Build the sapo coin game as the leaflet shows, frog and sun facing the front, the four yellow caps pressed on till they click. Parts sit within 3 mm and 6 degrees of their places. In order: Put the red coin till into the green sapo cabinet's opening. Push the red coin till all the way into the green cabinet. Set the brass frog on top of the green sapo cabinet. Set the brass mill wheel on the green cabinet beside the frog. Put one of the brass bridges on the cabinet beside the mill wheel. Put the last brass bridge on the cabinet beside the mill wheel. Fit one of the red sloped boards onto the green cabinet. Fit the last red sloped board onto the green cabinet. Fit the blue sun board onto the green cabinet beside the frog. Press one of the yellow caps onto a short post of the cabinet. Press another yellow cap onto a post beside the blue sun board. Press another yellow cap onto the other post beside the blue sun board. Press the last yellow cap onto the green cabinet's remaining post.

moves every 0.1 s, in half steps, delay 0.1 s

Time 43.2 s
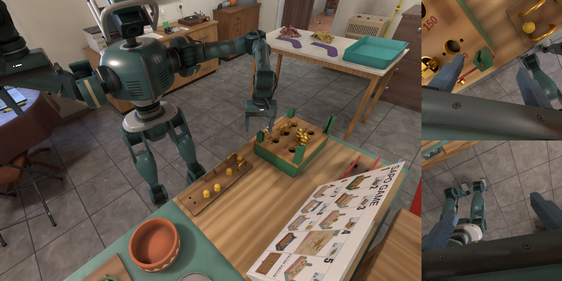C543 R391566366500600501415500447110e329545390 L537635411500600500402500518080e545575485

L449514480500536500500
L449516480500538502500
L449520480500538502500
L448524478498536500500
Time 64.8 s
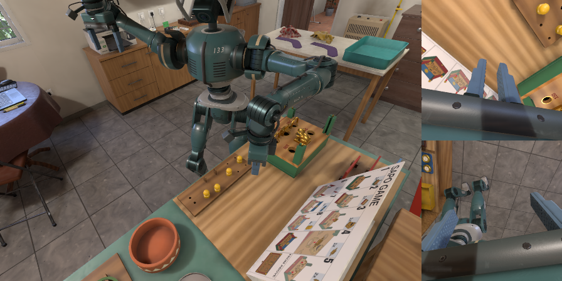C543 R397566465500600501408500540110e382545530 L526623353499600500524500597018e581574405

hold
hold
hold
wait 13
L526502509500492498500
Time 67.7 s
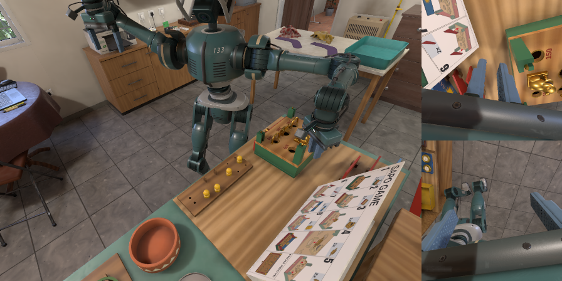C543 R397566465500600500408500540110e382545530 L582627371510599505470498595018e617585433

L599514532503472493500
L599518534503474493500
L599520534503474493500
L597524534502472491500e516520544
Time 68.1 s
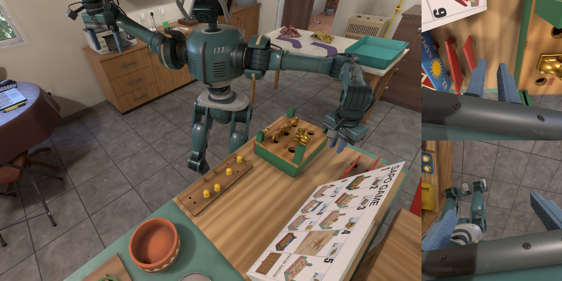C543 R397566465500600500408500540110e382545530 L604630378513599509451498587018e622589444

L593524531502474491500e513522542
L577520526501478494500e511516530
L557514518501484496500e507508521
L531508510e502506510
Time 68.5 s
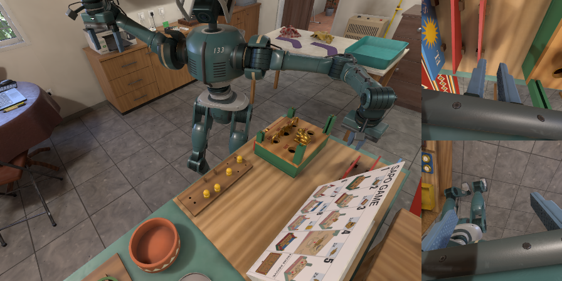C543 R397566465500600500408500540110e382545530 L622635384515598513436500577018e625592451

L511502504
L500500500500500500500
hold
L502504498500500500497
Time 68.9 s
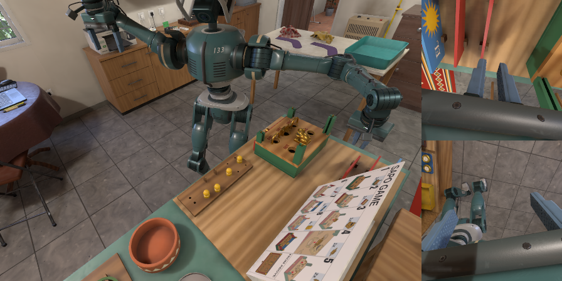C543 R397566465500600500408500540110e382545530 L625636385515598514435500576018e625593451

L512526497500498500500
L522550495
L525568495500496498500
L522572495
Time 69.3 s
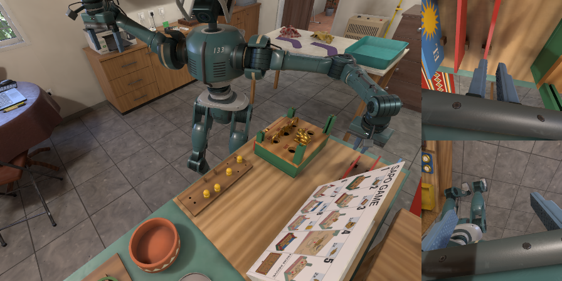C543 R397566465500600500408500540110e382545530 L628645384516598514433500575015e625592451

L512568497
L504560499
L500554500
L500546500
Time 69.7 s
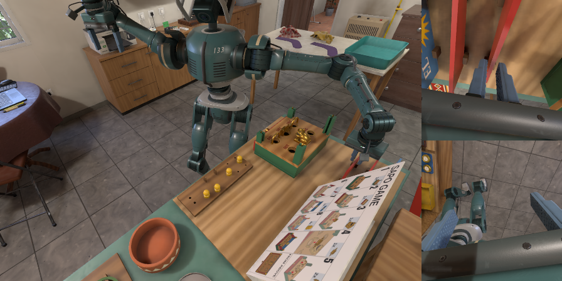C543 R397566465500600500408500540110e382545530 L630660383516598514433500574015e624592450

L500528500
hold
hold
hold
hold
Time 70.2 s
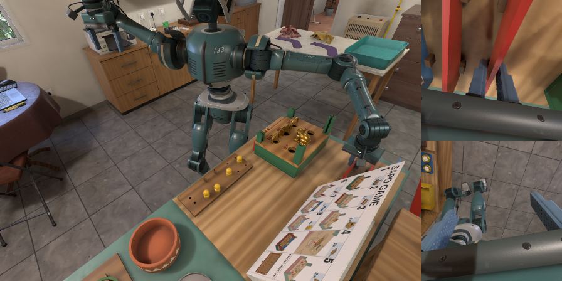C543 R397566465500600500408500540110e382545530 L630662383516598514433500574015e624592449

L500500500500500500485
hold
hold
hold
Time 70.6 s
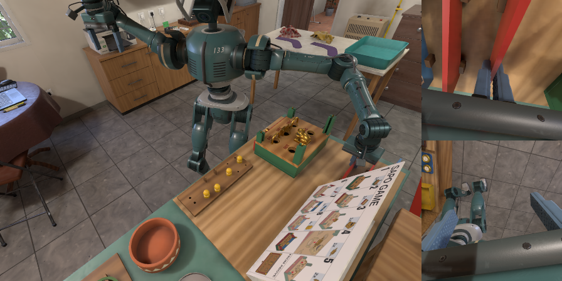C543 R397566465500600500408500540110e382545530 L630662383516598514433500574005e624592449

L500496500
L500476500
L500450500
L500430500
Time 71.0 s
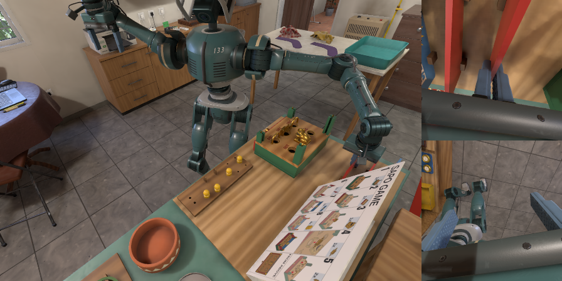C543 R397566465500600501408500540110e382545530 L630655383516598514433500574005e625592450

L498418500e501506506
L497406503500492500500e501506504
L494402510500484500500e500504500
L489420517502474500500
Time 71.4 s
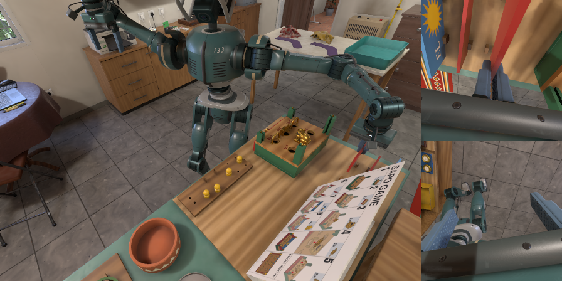C543 R397566465500600501408500540110e382545530 L629637384515598514429501570005e625593452

L486440521502466500500
L488456519500466500500
Re500500498 L490464519500470500500e504482507
Re500500498 L490466519500474502500e504466511
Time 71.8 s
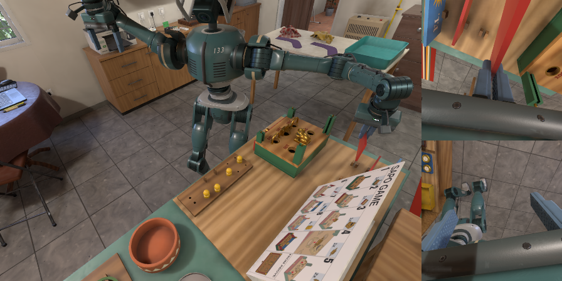C543 R397566465500600501408500540110e382545530 L627627389511598517414501551005e625591452

Re500500498 L488466519500472500500e505460513
Re500500498 L486464521500468500500e504462518
L483466526500466500500e503464524
L479468535500464500500e505464532
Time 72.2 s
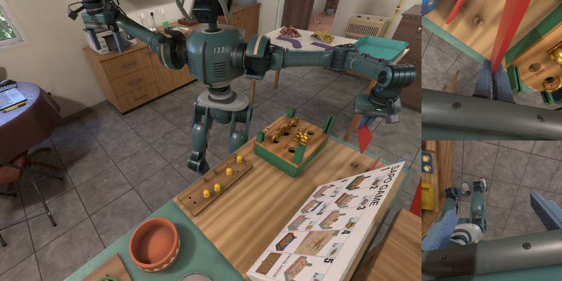C543 R397566465500600501408500540110e382545530 L624620394507598520405500531005e626583456

L474476542500464500500e505466542
L472484549500462500500e505464550
L467494556500462502500e502460559
L464498561500462502500e498450566
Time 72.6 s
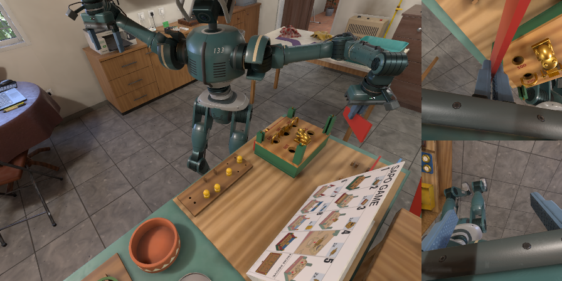C543 R397566465500600501408500540110e382545530 L618616404501598521400500504005e627575466

L463502565500462502500e490442570
L463500565500460500500e486446568
L462500563500460500500e486464567
L462502561500462502500
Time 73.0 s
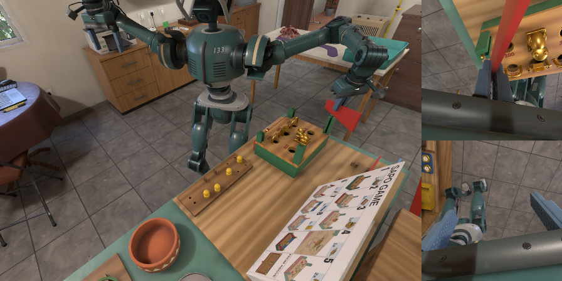C543 R397566465500600501408500540110e382545530 L610616418495598520403501475005e625565481

L464502563500462502500
L464502563500462500500e484492569
L462502563500462500500e484502567
L462502561500462502500e480502568
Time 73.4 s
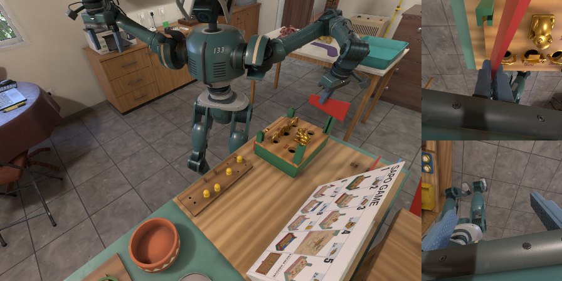C543 R397566465500600500408500540110e382545530 L602617432490598518414500449005e621563496

L469502554500468502500e476498560
L476500542500474500500e482508549
L485500524500484500500e492514528
L496500509e498508511
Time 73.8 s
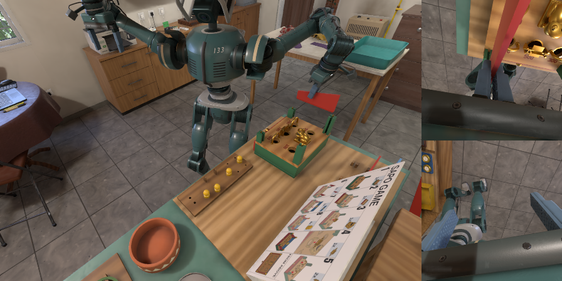C543 R397566465500600501408500540110e382545530 L596617441486598515426500433005e618564507

Le500502502
hold
hold
L502508498
L503522497500502498500
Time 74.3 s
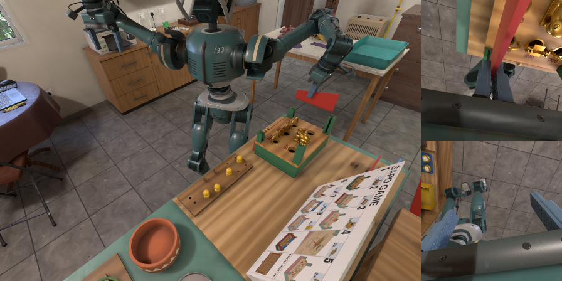C543 R397566465500600501408500540110e382545530 L597617441486598515426500433005e618565507

L503528497
L502526500
L500526500498500500500
L500532500
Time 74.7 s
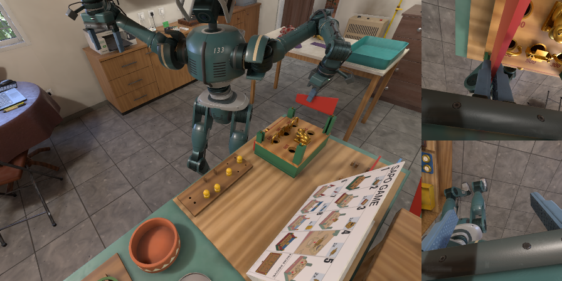C543 R397566465500600500408500540110e382545530 L597623441487598515425500434005e618566506

L500540500
L500546500
L500548500e507512494
L500548500e507512494
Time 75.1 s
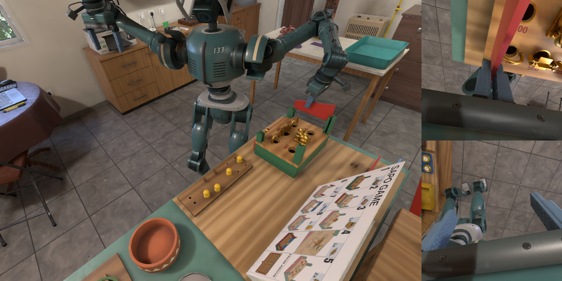C543 R397566465500600500408500540110e382545530 L597633441486598515425500434005e619567505

L500550502e506512489
L500552502
L500536500
L500514500
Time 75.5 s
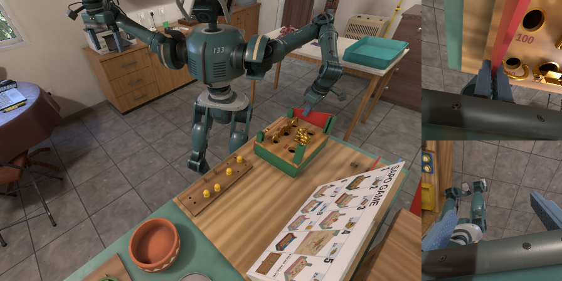C543 R397566465500600501408500540110e382545530 L597643441486598515425500434005e621569503

L502504500500500498500
hold
L500504500500500498511
hold
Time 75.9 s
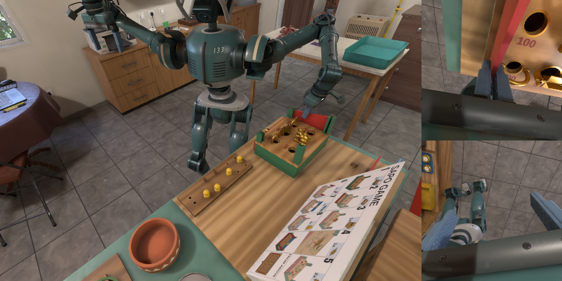C543 R397566465500600500408500540110e381545530 L597643441486598516425500433008e621569503

hold
L500498502
hold
L502478500
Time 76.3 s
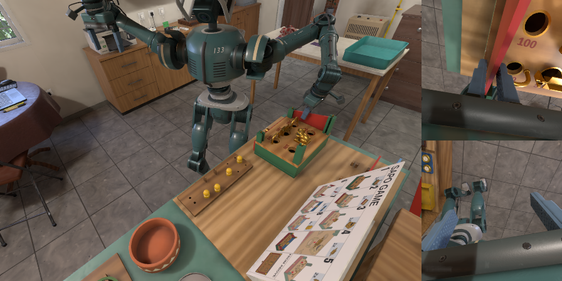C543 R397566465500600501408500540110e382545530 L597643441487598515425500434016e621569503

L502448498
L501422496498498500500e490494512
L502410491500496500500
L513432473500484500500
